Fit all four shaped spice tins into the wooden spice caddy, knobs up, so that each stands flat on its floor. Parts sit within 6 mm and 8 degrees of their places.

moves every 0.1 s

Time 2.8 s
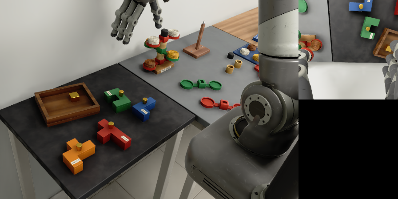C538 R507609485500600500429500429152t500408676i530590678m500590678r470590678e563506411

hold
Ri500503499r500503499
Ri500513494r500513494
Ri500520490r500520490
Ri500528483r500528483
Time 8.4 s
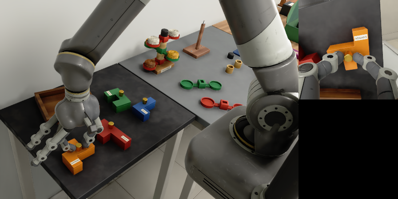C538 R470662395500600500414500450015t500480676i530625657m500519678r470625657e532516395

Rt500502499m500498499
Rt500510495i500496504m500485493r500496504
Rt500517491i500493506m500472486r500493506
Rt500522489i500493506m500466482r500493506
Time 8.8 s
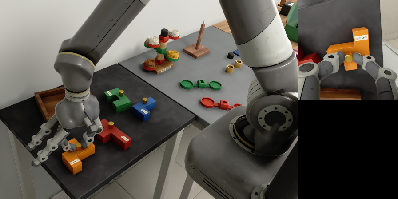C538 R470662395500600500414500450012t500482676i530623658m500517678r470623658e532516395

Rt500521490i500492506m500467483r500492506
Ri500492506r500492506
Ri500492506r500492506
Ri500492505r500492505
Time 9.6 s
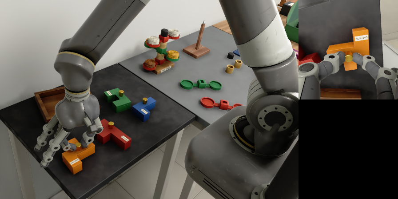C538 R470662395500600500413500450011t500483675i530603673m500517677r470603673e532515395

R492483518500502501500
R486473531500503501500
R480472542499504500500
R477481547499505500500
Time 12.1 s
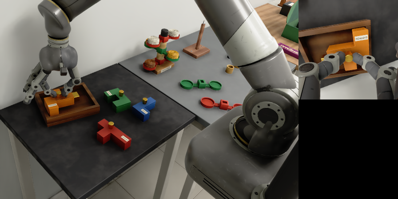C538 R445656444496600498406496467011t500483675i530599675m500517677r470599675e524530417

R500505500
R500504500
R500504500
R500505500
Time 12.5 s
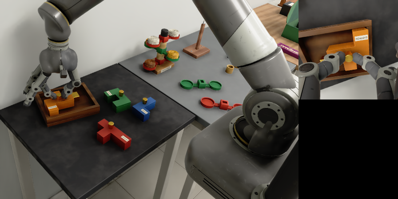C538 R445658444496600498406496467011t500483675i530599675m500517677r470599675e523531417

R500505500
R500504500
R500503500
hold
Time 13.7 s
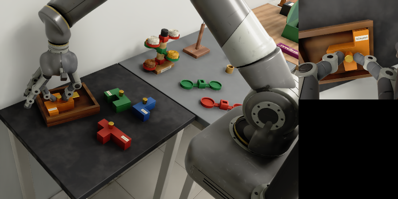C538 R445660444496600498406496467017t500480675i530599675m500520678r470599675e522532417

Ri500514491m500503500r500514491
Ri500513491r500513491
Ri500512491r500512491
R501499500i500511491r500511491
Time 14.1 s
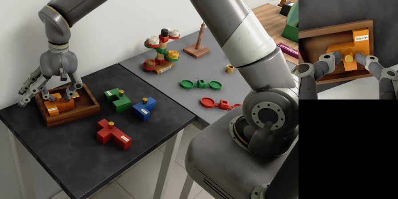C538 R445660444496600498406496467026t500474675i530615665m500524678r470615665e522532417

R501494500i500509493r500509493
R503488501500501500500
R513482505500503500500
R525481509500505500500
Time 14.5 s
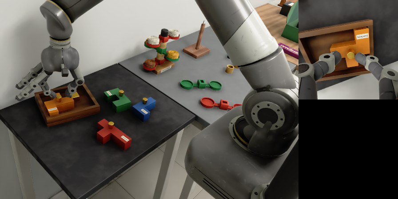C538 R448655445496600499405496469027t500474675i530624657m500524678r470624657e525528417

R537487514500507499500
R546495518500509498500
R550501519500510498500
R551502519500510499500
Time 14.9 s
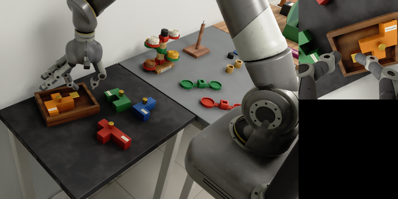C538 R466652453497600499402497481027t500474675i530624657m500524678r470624657e536520417

R551504519500510499500e519488499
R550505519500509498500i500500499r500500499
R546505518500509498500
R540504516500508498500i500501499r500501499
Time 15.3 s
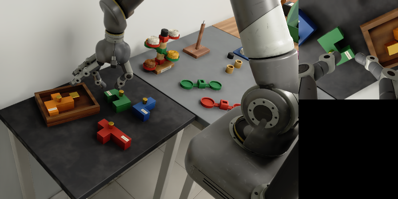C538 R486654460498600500400498494027t500474675i530623658m500524678r470623658e544516417

R526503509500505499500
R513501505500502499500
hold
hold
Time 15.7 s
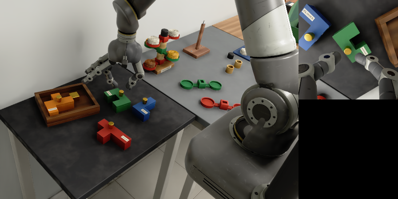C538 R496654465500600500400500501027t500474675i530625657m500524678r470625657e547515418

R500501500
R500503500
R500506500
R500513500
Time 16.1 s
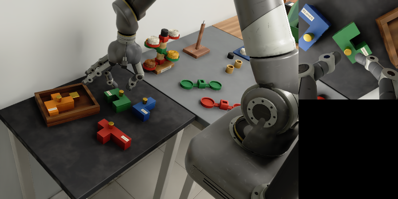C538 R496656465500600500400500501027t500474675i530625657m500524678r470625657e546515419

R500518500
R500515500
R500509500
hold
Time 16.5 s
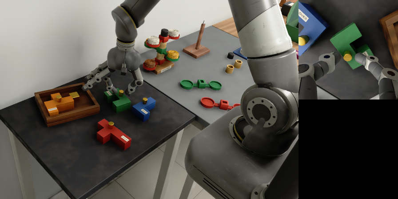C538 R496662465500600500400500501027t500474675i530625657m500524678r470625657e543518422

R500501500
hold
Rt500504500m500495500
hold
Rm500495500
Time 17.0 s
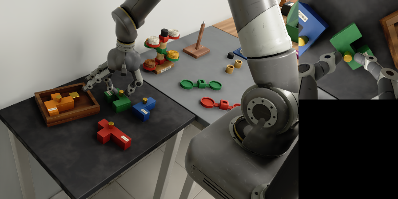C538 R496662465500600500400500501021t500476675i530625657m500521678r470625657e543518422

Rt500504500m500495500
Rm500495500
Rt500504500m500495500
Rt500502499i500499501m500494498r500499501
Rt500511496i500494505m500482492r500494505
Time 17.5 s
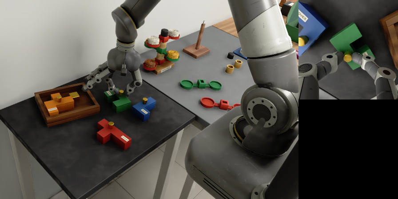C538 R496662465500600500400500501014t500479676i530625657m500517679r470625657e543518422

Rt500519492i500493506m500471485r500493506
Rt500521491i500493506m500468483r500493506
Rt500521491i500492506m500468483r500492506
Ri500492506r500492506
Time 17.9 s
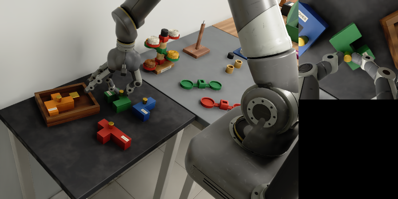C538 R496662465500600500400500501011t500481675i530617664m500515677r470617664e543518422

Ri500492506r500492506
Ri500492505r500492505
Ri500492505r500492505
R499498500
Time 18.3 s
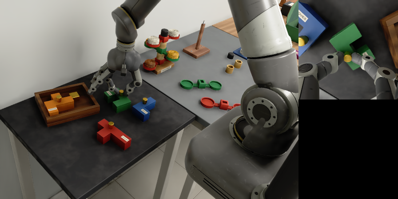C538 R496662465500600500400500501011t500481675i530606671m500515677r470606671e543518422

R499494500i500494504r500494503
R494484499500496500500
R484470498500489500500i500497502r500495502
R472461498500480500500i500500499r500495502
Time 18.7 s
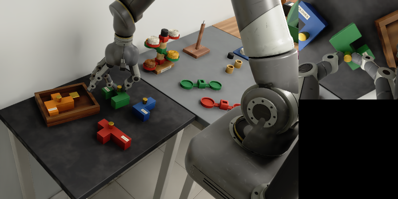C538 R492655464500600500400500493011t500481675i530601674m500515677r470600674e545516419

R461459496500472500500r500495502
R454467496500467500500i500500499
R451481495499465500500i500496502
R451492495499465500500i500494503
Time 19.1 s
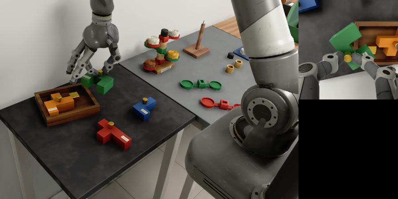C538 R473641462500600499415500447011t500481675i530600674m500515677r470595676e543517419

R451498496500466500500
R452500496500466500500
R452501495499466501500
R454503495499467501500
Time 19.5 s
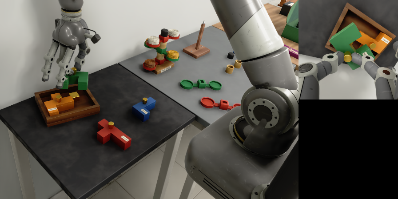C538 R451641459501600498454499411011t500481675i530595676m500515677r470595676e532528425

R457507496500469501500
R467513497501476501500
R480519498501486500500
R491517499500494500500
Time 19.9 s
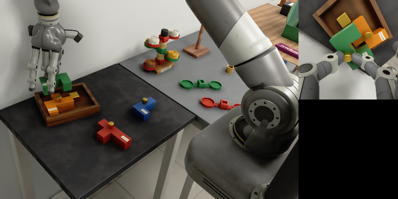C538 R438645457502600499487499401011t500481675i530595676m500515677r470595676e522539427

R498512500500498501500
R500506500
R501501500
hold
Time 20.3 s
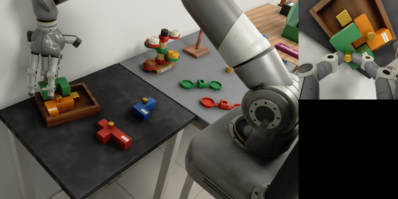C538 R436650457501600499490499400011t500481675i530595676m500515677r470595676e521541428

hold
R500500500
R500502500499500500500
R500504500
R501505500
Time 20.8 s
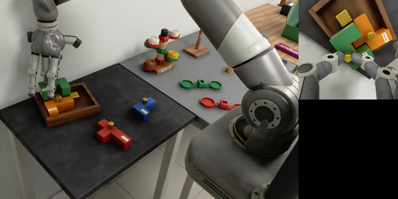C538 R436650457501600498490498400011t500481675i530595676m500515677r470595676e521541429

R501505500
R500505500
R500505500
R500505500
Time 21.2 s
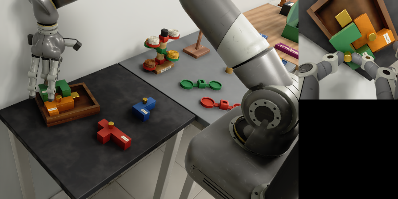C538 R436653457501600498490498400011t500481675i530595676m500515677r470595676e520542429

R500505500
R500505500
R500505500
R500504500
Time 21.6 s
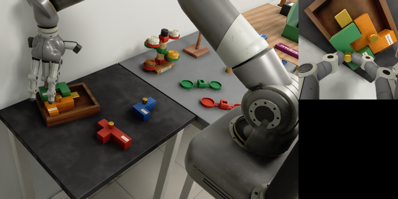C538 R436655457501600498490498400011t500481675i530595676m500515677r470595676e520544429

R500504500
R500505500
R501506500
R501505500
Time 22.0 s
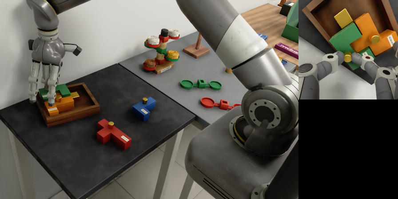C538 R436657457501600498490498400011t500481675i530595676m500515677r470595676e519545430

R500505500
R500505500
R500504500
hold
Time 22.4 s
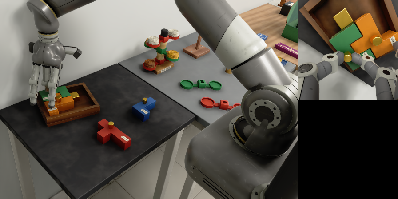C538 R436660457501600498490498400011t500481675i530595676m500515677r470595676e519545430

hold
Rt500511496m500483493
Rt500500501m500499500
Rt500498500m500501500
Rt500497500m500502500
Rt500496499m500503499
Rt500495500i500508496m500506500r500508496
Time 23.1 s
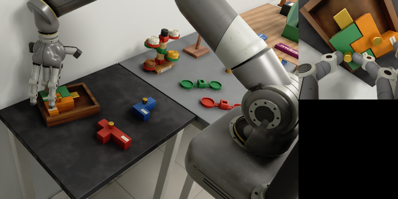C538 R436660457501600498490498400017t500478675i530595676m500518678r470595676e519546430

Rt500495500i500517491m500506500r500516491
Rt500498501i500517490r500517490
R500497499i500516489r500516490
R501492499i500512491r500512491
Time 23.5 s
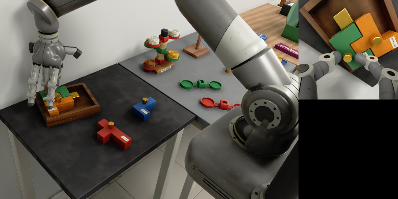C538 R436659457501600498490498400026t500474676i530613666m500524678r470613666e519545430

R506486496500502501500i500511491r500510492
R515480490500505500500r500508494
R525481482500509500500
R535490475500512500500i500502498
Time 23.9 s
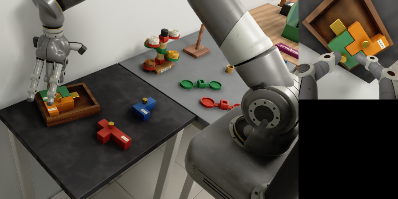C538 R443652453500600498483498402026t500474676i530623658m500524678r470625657e525536427

R542498471500513500500
R544501470500514500500
R544502469500514499500
R544503469500514499500
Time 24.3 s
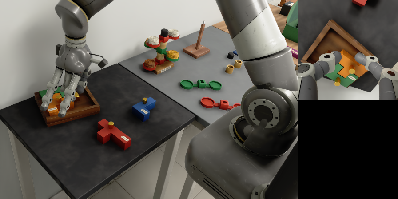C538 R460652442499600499465499407026t500474676i530624657m500524678r470625657e536521419

R543503469500514499500
R544503469500514499500
R542503470500514499500
R538503472500513499500
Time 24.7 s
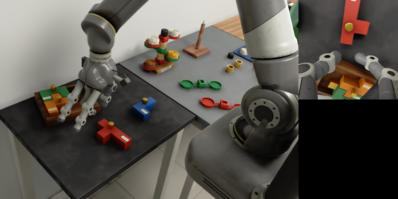C538 R479654429499600500445500417026t500474676i530624657m500524678r470625657e546511409

R529503479500509499500
R518502488500505499500
R508501495
R502500499499501500500
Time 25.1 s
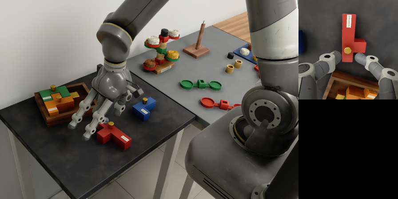C538 R491655421500600501435500424026t500474676i530624657m500524678r470625657e550508404

hold
R500500500
hold
R500502500
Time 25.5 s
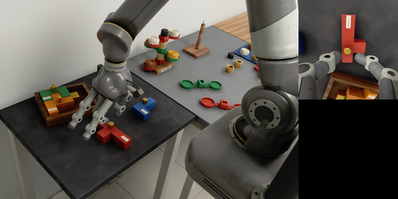C538 R491655421500600500435500424026t500474676i530624657m500524678r470625657e550508405

R500504500
R500509500
R500516500
R500517500
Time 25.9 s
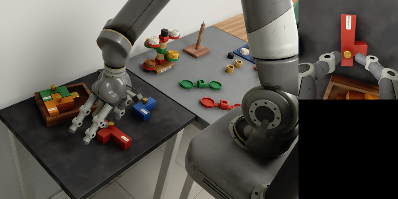C538 R491660421500600500435500424026t500474676i530624657m500524678r470625657e547510406

R500512500
R500506500
hold
hold
Rt500505500m500496500
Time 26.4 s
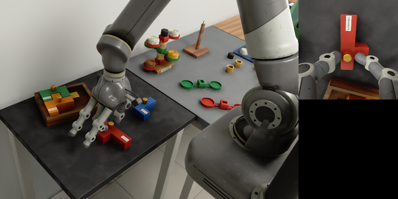C538 R491662421500600500435500424026t500474676i530624657m500524678r470625657e545511408

hold
Rt500505500m500496500
Rt500505500m500496500
Rt500505500m500496500
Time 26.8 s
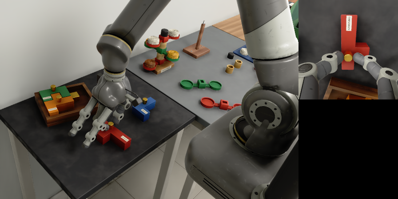C538 R491662421500600500435500424018t500479676i530624657m500520678r470625657e545511408

Rt500505500m500496500
Rt500504498i500500501m500494498
Rt500512495i500495504m500481492r500497503
Rt500519491i500493506m500470485r500493506
